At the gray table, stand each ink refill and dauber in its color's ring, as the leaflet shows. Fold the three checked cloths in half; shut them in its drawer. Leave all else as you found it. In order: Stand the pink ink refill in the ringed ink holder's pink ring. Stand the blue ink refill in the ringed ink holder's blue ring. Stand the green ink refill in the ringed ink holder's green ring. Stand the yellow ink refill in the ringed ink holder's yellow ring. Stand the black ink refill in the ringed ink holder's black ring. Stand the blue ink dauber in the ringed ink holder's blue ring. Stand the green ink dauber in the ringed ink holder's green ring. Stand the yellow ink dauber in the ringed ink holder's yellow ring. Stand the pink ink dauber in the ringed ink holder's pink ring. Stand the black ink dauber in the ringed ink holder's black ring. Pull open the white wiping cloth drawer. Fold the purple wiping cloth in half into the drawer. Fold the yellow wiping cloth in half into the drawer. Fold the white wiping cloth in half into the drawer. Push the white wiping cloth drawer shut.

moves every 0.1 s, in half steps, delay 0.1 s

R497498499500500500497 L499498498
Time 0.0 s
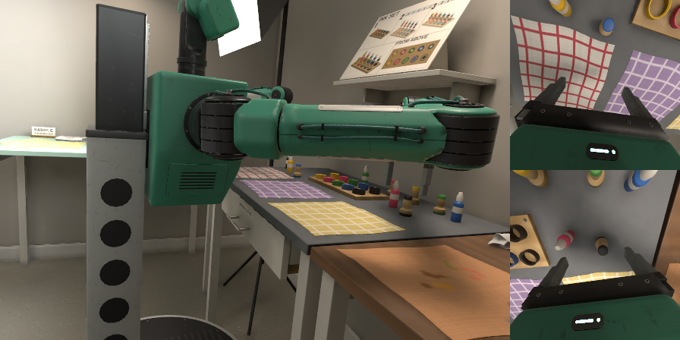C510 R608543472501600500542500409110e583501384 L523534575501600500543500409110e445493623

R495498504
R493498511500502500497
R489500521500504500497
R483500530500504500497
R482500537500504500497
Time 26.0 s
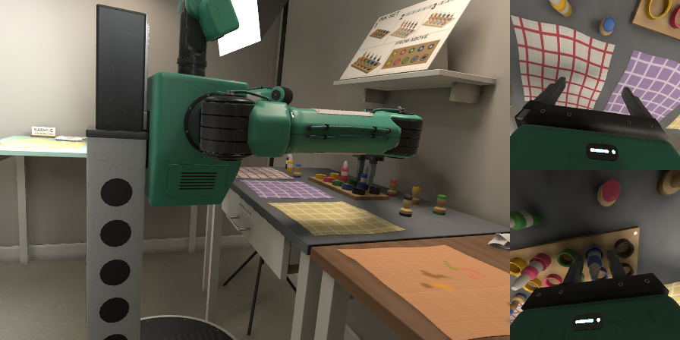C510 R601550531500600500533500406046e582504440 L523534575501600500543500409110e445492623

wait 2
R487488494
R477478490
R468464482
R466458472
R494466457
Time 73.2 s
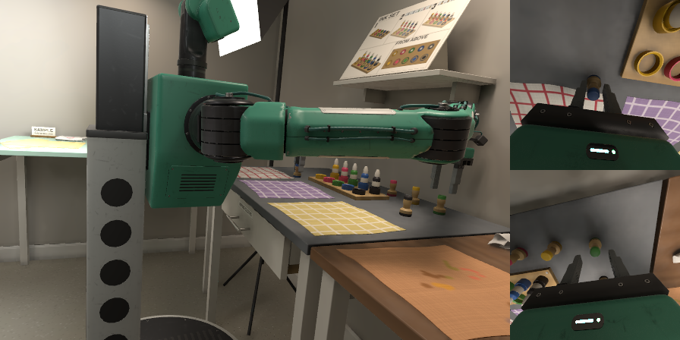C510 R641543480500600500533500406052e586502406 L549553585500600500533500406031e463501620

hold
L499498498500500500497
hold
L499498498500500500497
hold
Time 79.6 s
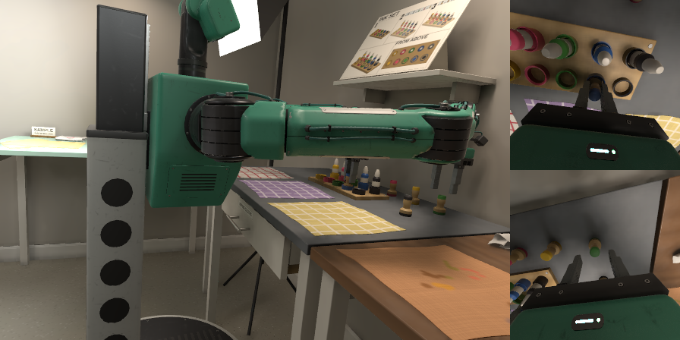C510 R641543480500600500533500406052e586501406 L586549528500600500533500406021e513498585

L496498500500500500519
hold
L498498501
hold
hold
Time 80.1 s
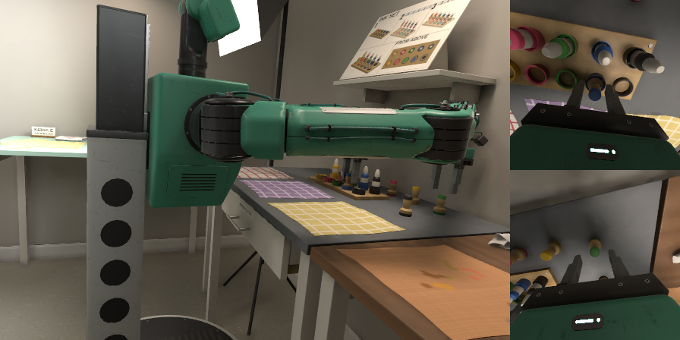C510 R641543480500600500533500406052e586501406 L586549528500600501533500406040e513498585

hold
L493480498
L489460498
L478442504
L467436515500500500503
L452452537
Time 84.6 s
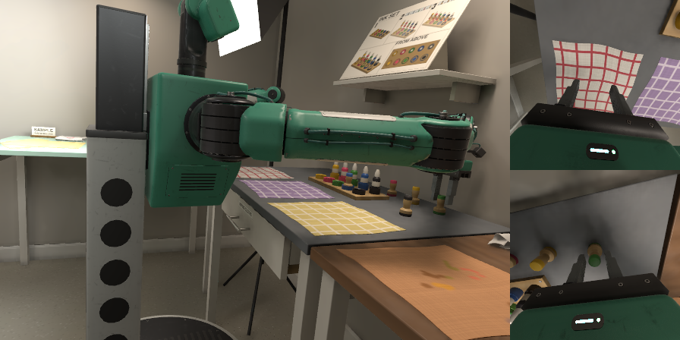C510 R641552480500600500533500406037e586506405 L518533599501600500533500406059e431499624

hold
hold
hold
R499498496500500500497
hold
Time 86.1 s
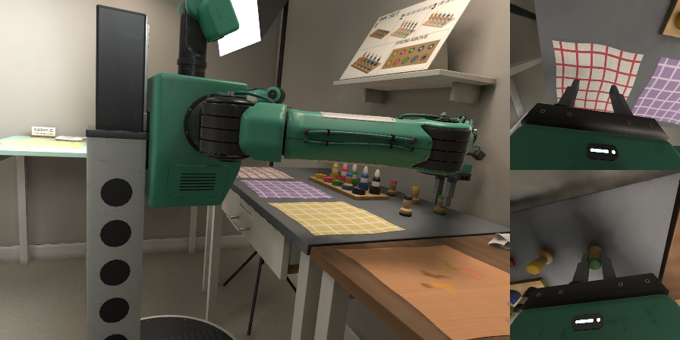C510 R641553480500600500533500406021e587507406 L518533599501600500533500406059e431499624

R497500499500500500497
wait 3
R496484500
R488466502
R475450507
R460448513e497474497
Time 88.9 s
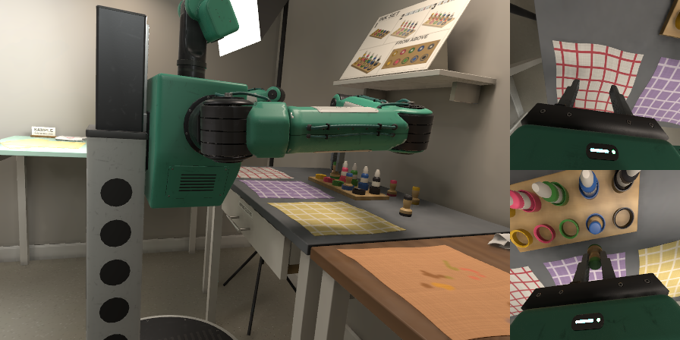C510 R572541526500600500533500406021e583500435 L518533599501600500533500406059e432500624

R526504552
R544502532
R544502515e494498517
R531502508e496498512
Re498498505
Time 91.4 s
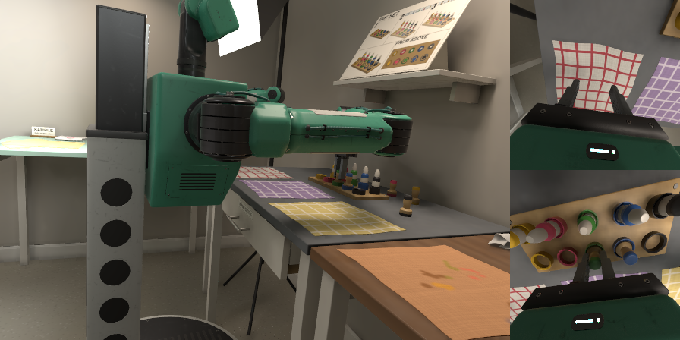C510 R581550540500600500534500406021e580504447 L518533599501600500533500406059e432499624

hold
hold
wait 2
R499498496500500500519
hold
hold
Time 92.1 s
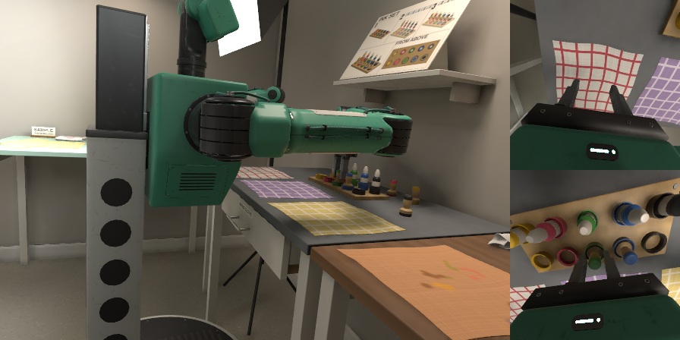C510 R581550540500600500534500406040e580504447 L518533599501600500533500406059e432499624

hold
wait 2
R497482497
R495464493
R496446484
R503442469
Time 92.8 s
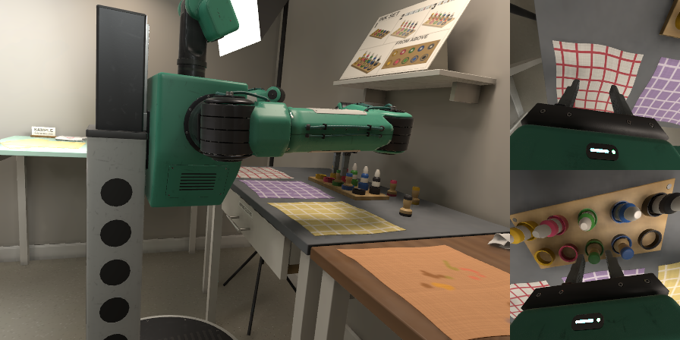C510 R580546539500600500534500406040e580503447 L518533599501600500533500406059e432499624

R516460447
R526484428
R533498419e521504426
R535500418500500500503e518498423
R533500419e514500424
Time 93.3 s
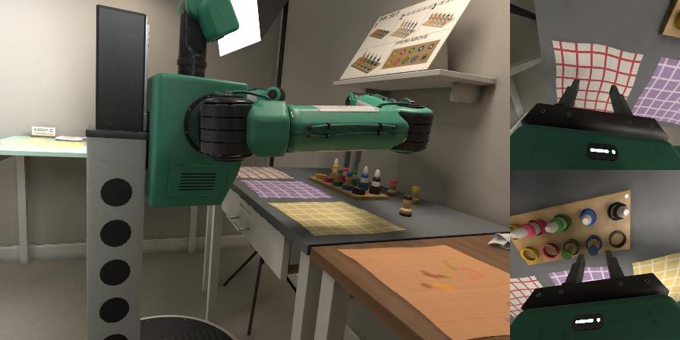C510 R586538523500600501534500406041e584500433 L518533599501600500533499406059e432499624

R533500419e511506427
R535498418
R535498418
R539500421
R547502431500500500503
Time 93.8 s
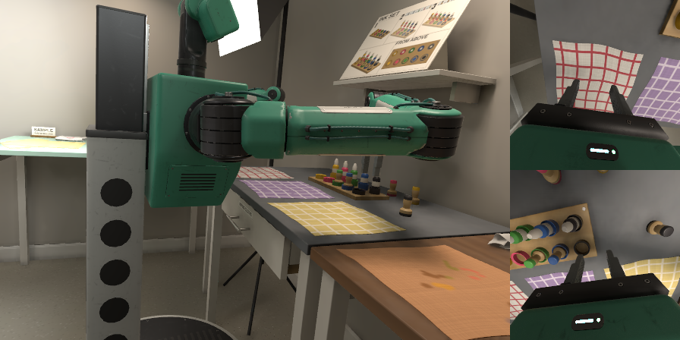C510 R596539501500600501533501406043e586501412 L518533599501600500533499406059e431499624

R562506455
R575508482
R579510511
R577510529499502498504e502492555
R574510538
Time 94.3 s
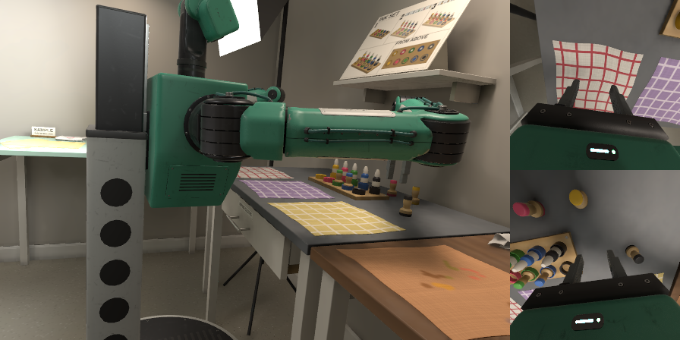C510 R614541495500600501533501406050e586503407 L518533599501600500533500406059e431499624

R574508538
R567508537
R557506532
R541504523
R526502513499500498503
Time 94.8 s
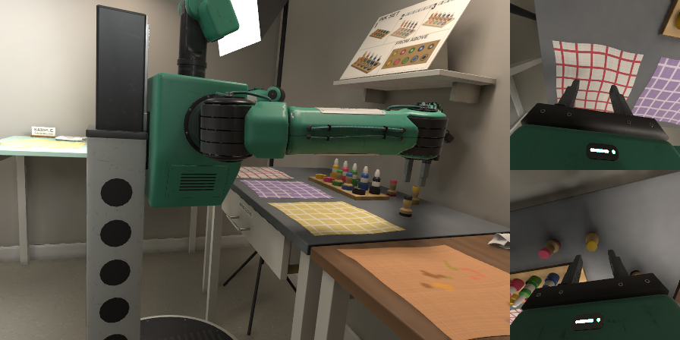C510 R632543504500600500533500406050e586502424 L518533599501600500533500406059e431499624

R513500506
hold
R499498498502500499500
hold
hold
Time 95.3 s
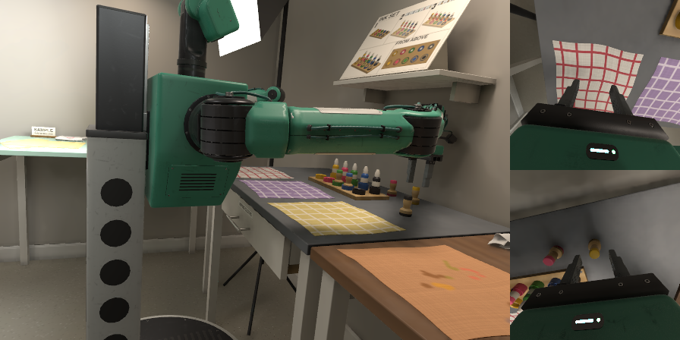C510 R635544506500600500533500405053e585502428 L518533599501600500533500406059e431499624

R497498499
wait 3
R499504498500500500497
R499508498
R499514498500498500494
R499518498500498500491
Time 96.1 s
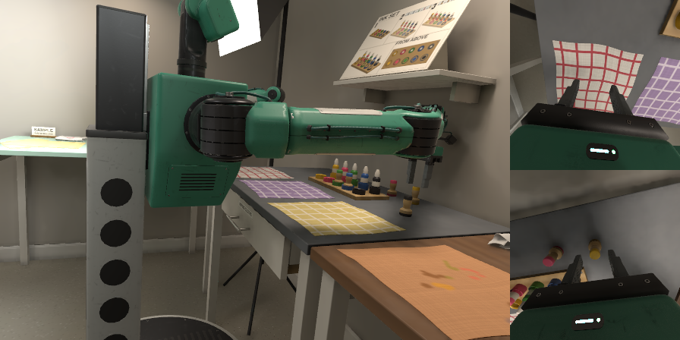C510 R635545506500600500533500406050e585502428 L518533599501600500533500406059e431499624

R499522498
R499524498500500500496
R497522497
R497518497
R499512498
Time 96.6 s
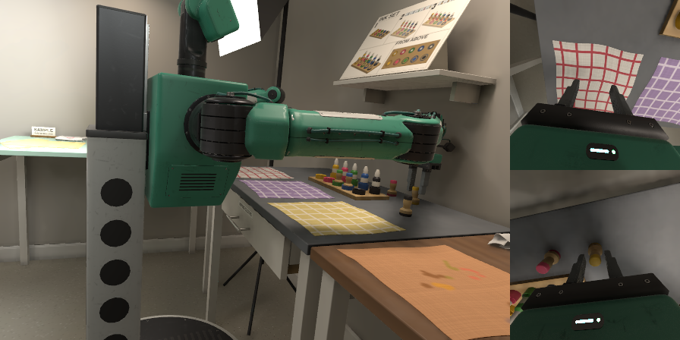C510 R635551506500600500534500406037e585506428 L518533599501600500533500406059e431499624

R499508498e500500504
Le504502500
hold
hold
hold
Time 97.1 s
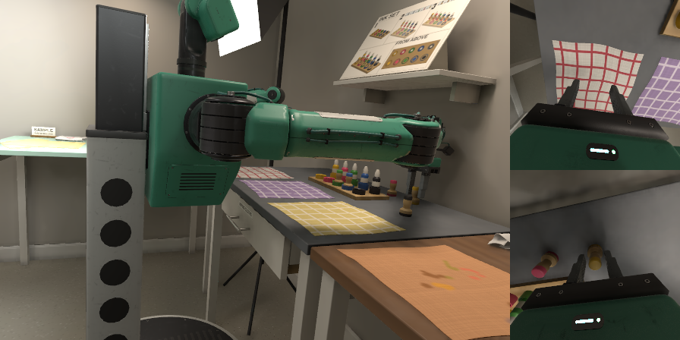C510 R635554506500600500534500406037e585507428 L518533599500600500533500406059e431500624

R499498496500500500497
hold
R499500498500500500497
R499498498502500499497
R499498498502500499497
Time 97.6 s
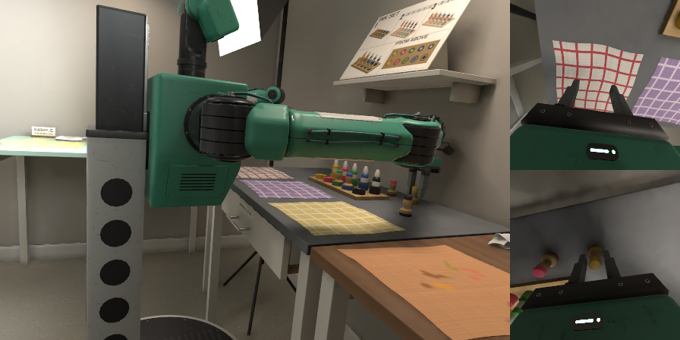C510 R635553506500600500534500406032e585507428 L518533599501600500533500406059e431500624

R499498496500500500497
R497498497500500500497
R497498499500500500497
R499498498500500500497
R499498498500500500497
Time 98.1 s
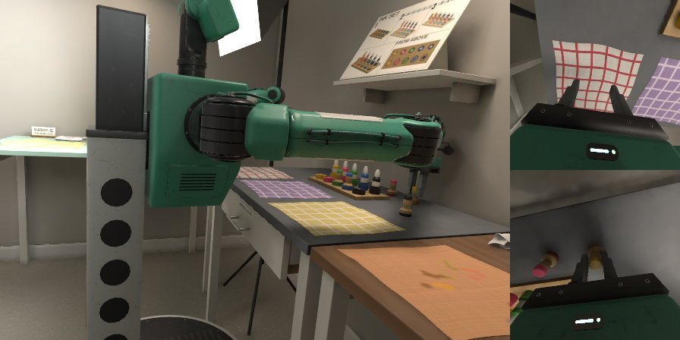C510 R635553506500600500534500406025e585507428 L518533599501600500533500406059e431500624

R499498496500500500497
R499498496500500500497
hold
R499498498500500500497
hold
hold
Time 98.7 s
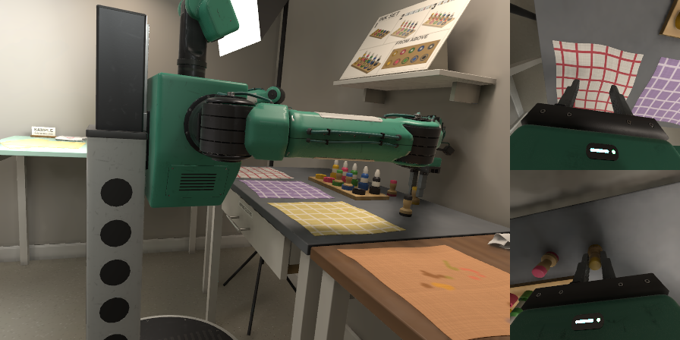C510 R635553506500600500534500406021e585507428 L518533599501600500533500406059e431500624

hold
R496482495e500486500 Le506500500
R491464493
R476448488
R459448481
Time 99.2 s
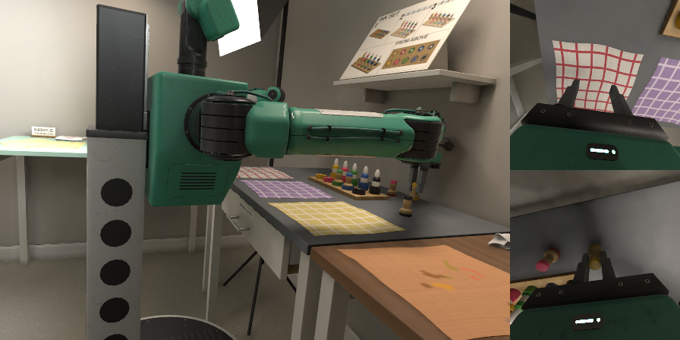C510 R633548506500600500534500406021e585504427 L518533599500600500533500406059e432499624

R439460474
R423478471
R416488470e504498447
R413492473
R412492482
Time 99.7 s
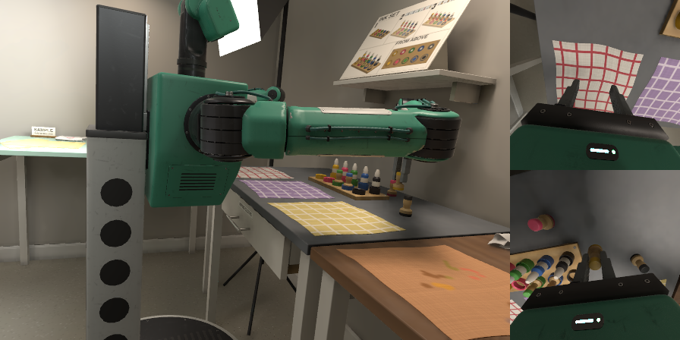C510 R617541500501600500534500406021e586502414 L518533599501600500533499406059e432500624

R410492493
R411496508
R412498523
R416498532
R418498537e498492541
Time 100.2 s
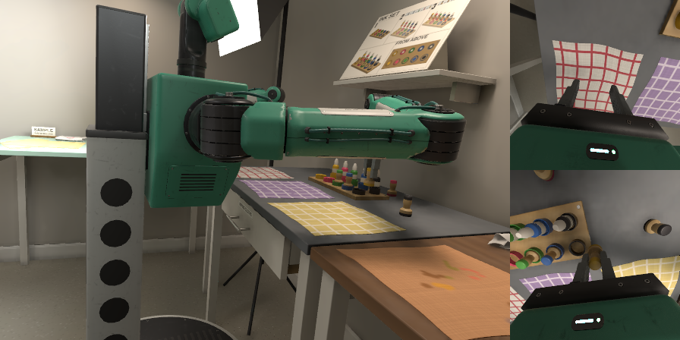C510 R592540502501600500534500406021e587502410 L518533599501600500533500406059e432500624

R426498547
R434498557
R446500567
R456500575
R461500579
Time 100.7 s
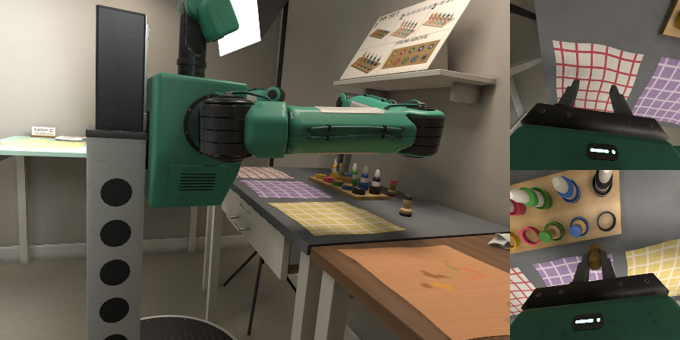C510 R575540518500600500533500406021e585501425 L518533599501600500533500406059e432500624

R466500579
R468500580e475494580
R468500580e470488580
R475500582e465494584
R487500584
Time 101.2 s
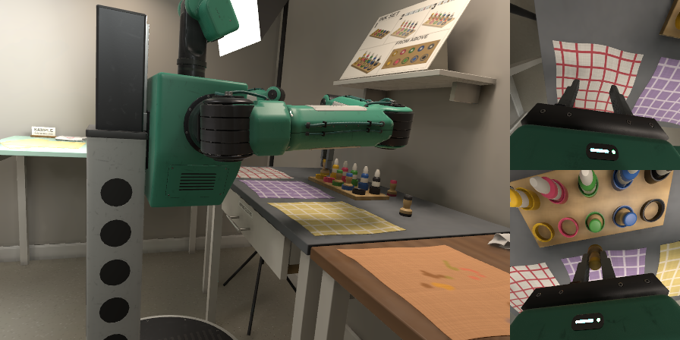C510 R566541540500600499534500406021e579499447 L518533599501600500533500406059e432500624

R502502585
R514502582
R519502574
R520502563
R515500546
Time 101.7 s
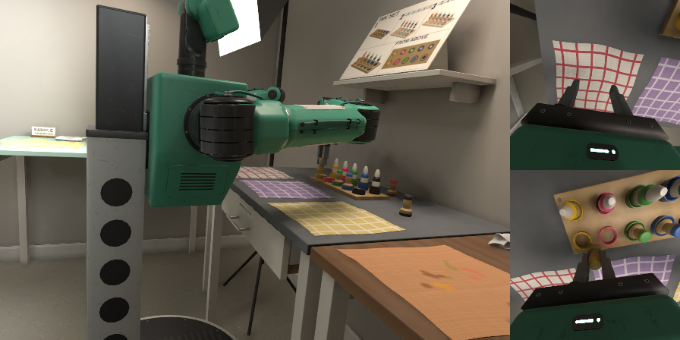C510 R569542562499600499534499406021e568499469 L518533599501600500533500406059e432500624

R511500528
R507498512
hold
hold
R499498496502500499500
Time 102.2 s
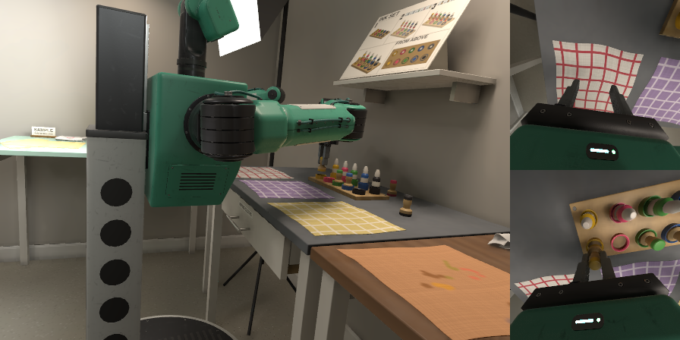C510 R571542568500600500534500406021e562499476 L518533599501600500533500406059e432500624

hold
hold
hold
R499500498
R499504498
R499508496
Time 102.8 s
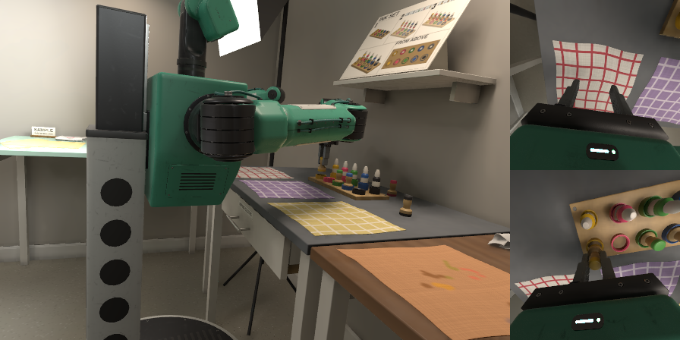C510 R571543568500600500534500406021e562499476 L518533599501600500533500406059e432500624

R499510496
R499510498
R499508498
R499508496
R499510496
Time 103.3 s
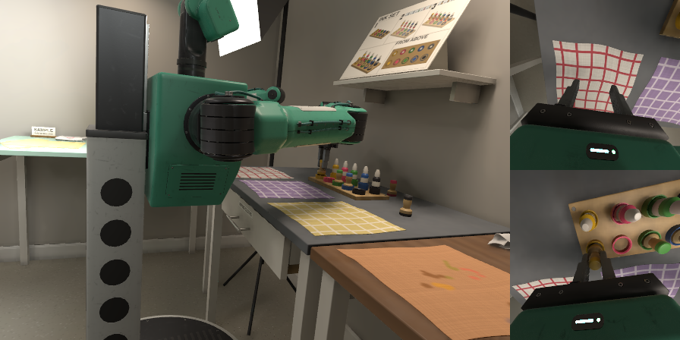C510 R571546568500600500534500406021e562501476 L518533599501600500533500406059e432500624

R499510496
R499508498
R499508498
R499510496e498500505
R499510496
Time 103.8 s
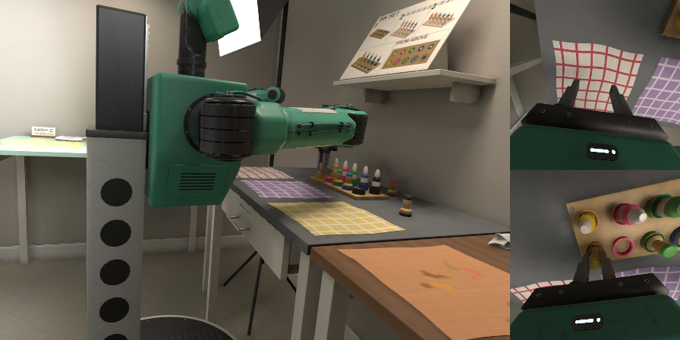C510 R571548568500600500534500406021e563503476 L518533599501600500533500406059e432500624

R499506498
R499498496
hold
R499498498
hold
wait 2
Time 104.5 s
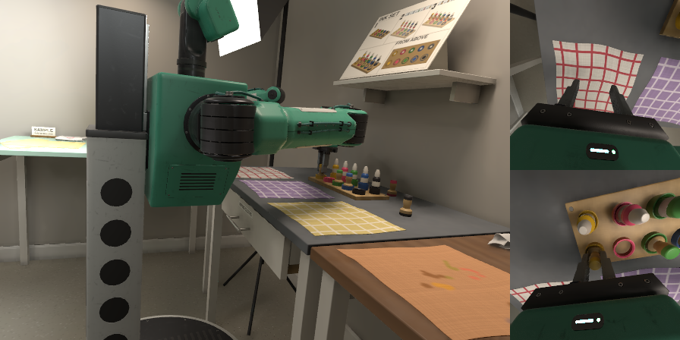C510 R571550568500600500534500406021e563502476 L518533599501600500533500406059e432500624

R499498496500500500519
hold
hold
hold
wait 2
R497480497
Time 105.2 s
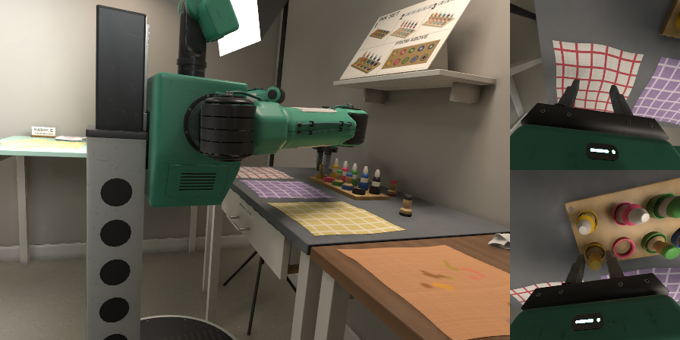C510 R571550568500600500534500406040e563502476 L518533599501600500533500406059e432500624

R495462493
R497446480
R502442465
R516458440
R528484421e550498428
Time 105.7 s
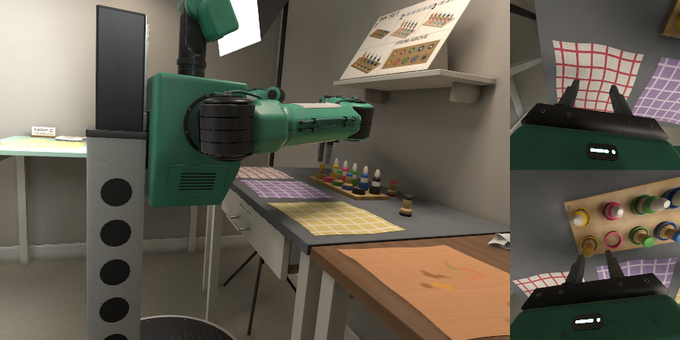C510 R571539563500600500534500406040e565498472 L518533599501600500533499406059e432500624

R534498410e552504418
R534500410e546504418
R534500410
R534500410
R534500410
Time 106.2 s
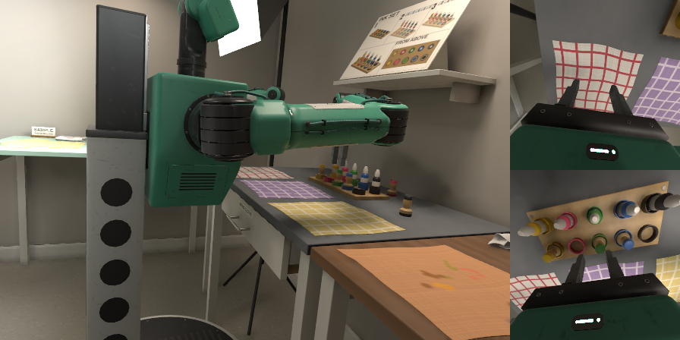C510 R580538540500600501534500406040e578498450 L518533599501600500533499406059e432500624

R535500412
R535498412e522502421
R532498411
R532498411
R535500412
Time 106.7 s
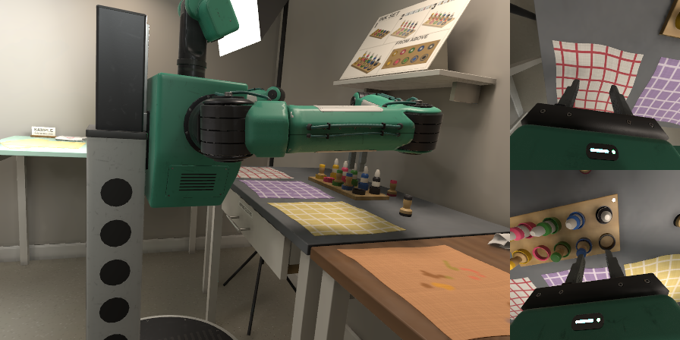C510 R589538516500600501534500406040e585500427 L518533599501600500533499406059e432500624

R538500413
R541500416e503500428
R555500436500502500500
R571500462
R582502497
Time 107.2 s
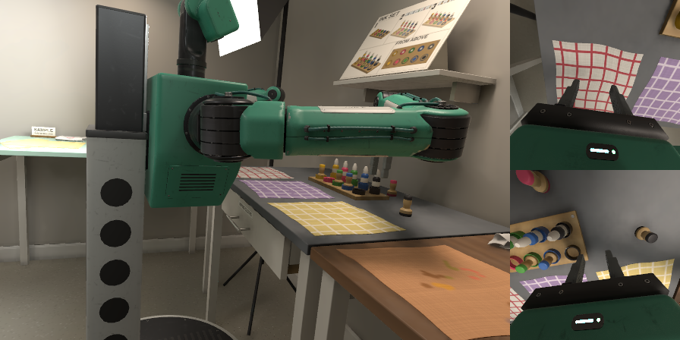C510 R599538497500600501533501406040e586501407 L518533599501600500533500406059e432500624

R585502521499500498503
R586504534499500498500
R581504540
R573504552e492492591
R558506563499500498505e485488602
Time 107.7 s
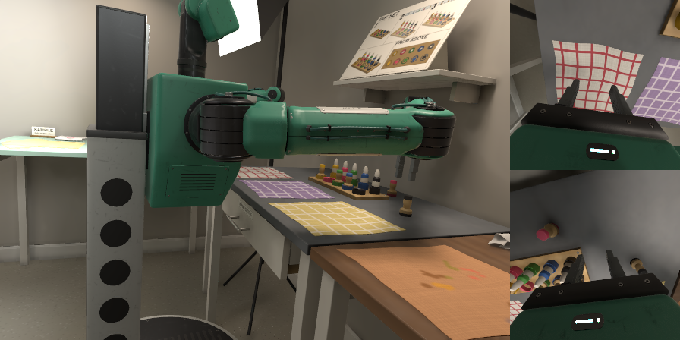C510 R624540503499600500533500406043e586501418 L518533599501600500533500406059e432500624

R530508579
R502510585501500497503
R484512581
R479508570
R482506549
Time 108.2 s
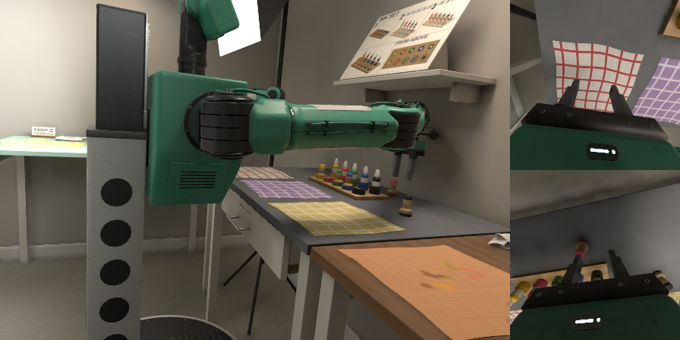C510 R629543524500600500533500406051e581500443 L518533599500600500533500406059e431499624

R488502530
R492500514
hold
hold
hold
R499504496
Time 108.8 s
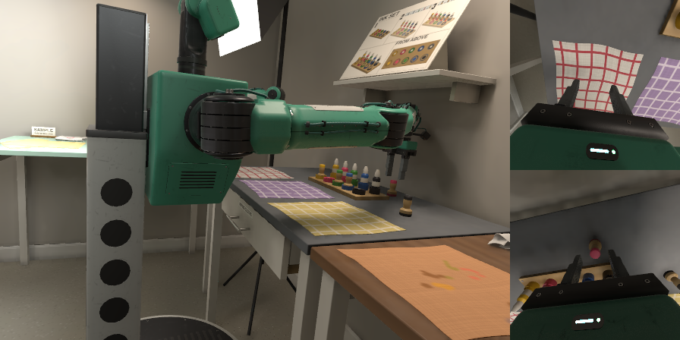C510 R627543530500600500533500406051e578500451 L518533599501600500533500406059e431499624

R499508498500500500494
R499514498
R497520499500500500490
R497524497
R497524497502500499496
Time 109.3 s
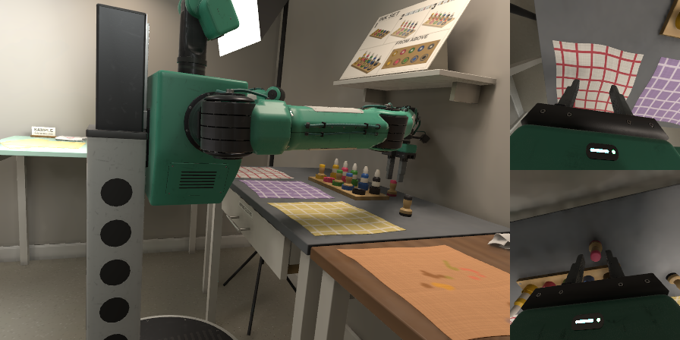C510 R627547530500600500533500406041e578502451 L518533599501600500533500406059e431499624

R497520497
R499518498
R499512498
R497508499
hold
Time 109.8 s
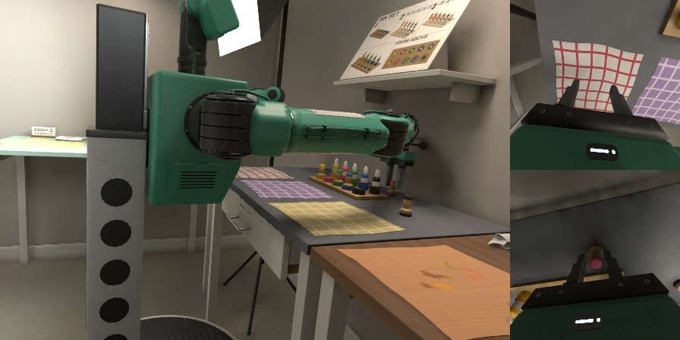C510 R627553531500600500533500406037e579505451 L518533599501600500533500406059e431499624

R499500496
hold
hold
R497498497500500500497
hold
R499498496500500500497
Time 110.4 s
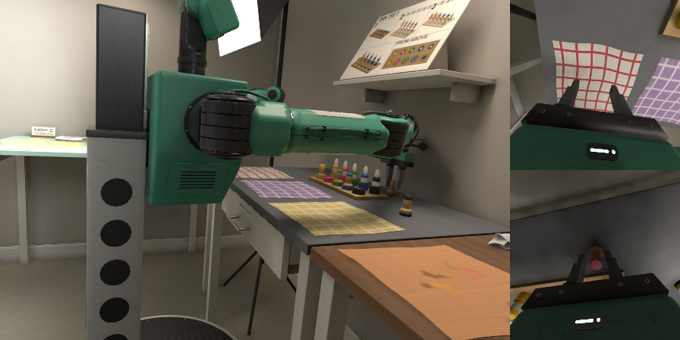C510 R626553530500600500533500406034e579506450 L518533599501600500533500406059e431499624

hold
R499498498500500500497
hold
R499498496500500500497
R499498496
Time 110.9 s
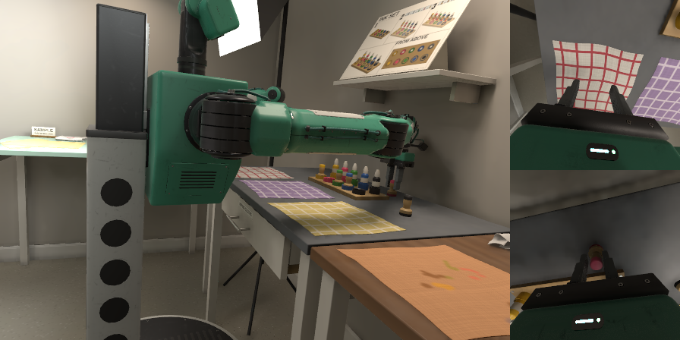C510 R626553531500600500533500406028e578506451 L518533599501600500533500406059e431499624

R499498496500500500497
hold
R497498499500500500497
hold
R499498496500500500497
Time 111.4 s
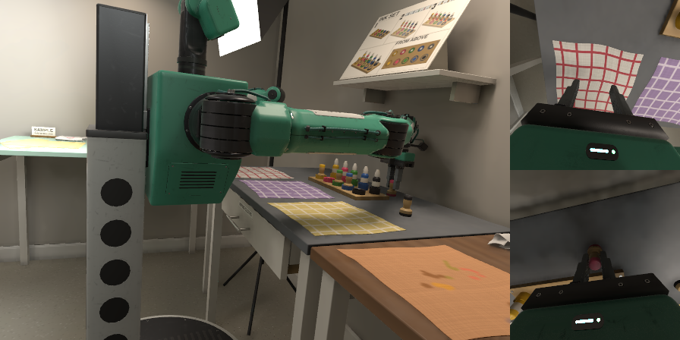C510 R626553530500600500533500406021e578506451 L518533599501600500533500406059e431499624

R499498496
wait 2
R500480494
R499462487
R498450467
R498450445
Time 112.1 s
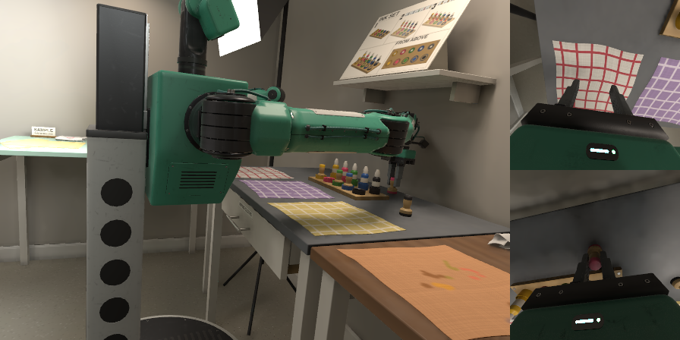C510 R627550530500600500533500406021e579504450 L518533599501600500533500406059e431499624

R500462425e524488422
R493478413e525494409
R477486410e523502402
R461488419e517506408
R440490433501498502500e510506415
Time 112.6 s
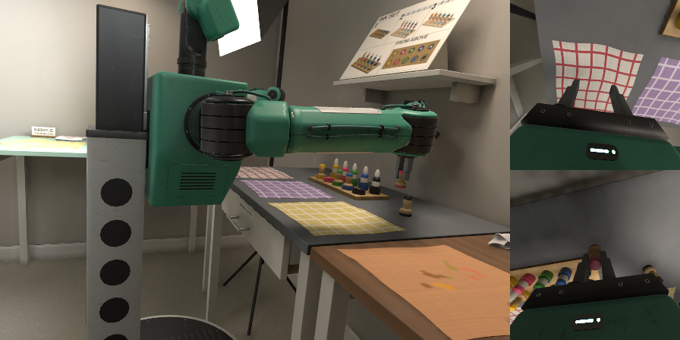C510 R624541511501600500533500406021e585501427 L518533599501600500533499406059e432499624

R424496447
R414496464
R408500477
R407498497
R409498515
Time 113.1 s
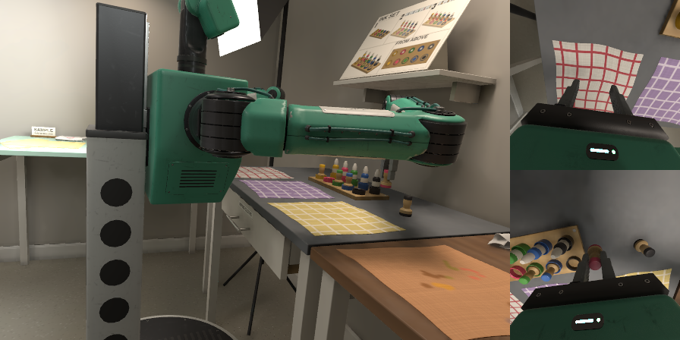C510 R607540499501600501534500406021e587504409 L518533599501600500533500406059e431499624

R411498531e499494532
R415500541e498492541
R422498549e497496555
R430498559e495502570
R443500571e491500578
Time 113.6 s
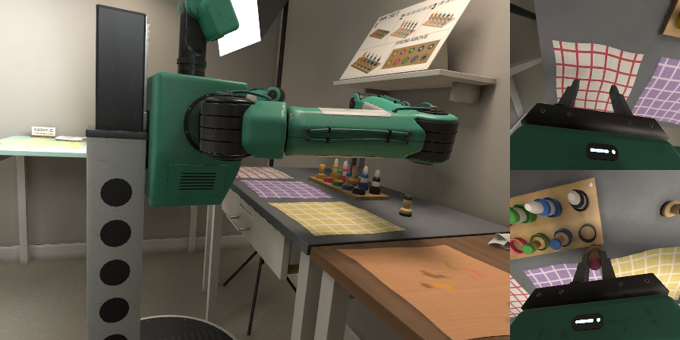C510 R582540508500600500533500406021e586503417 L518533599500600500533499406059e432499624

R454502577
R463500583
R465500584
R465500584
R467500583
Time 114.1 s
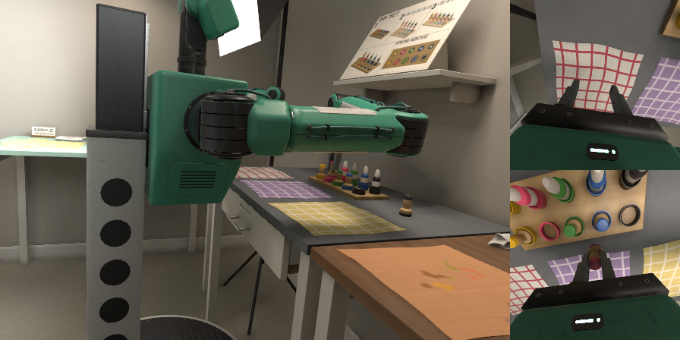C510 R571540527500600500534500406021e583502439 L518533599500600500533500406059e432499624

R480500582
R496502579
R525502559e471492554
R546504538e480492533
R548502518
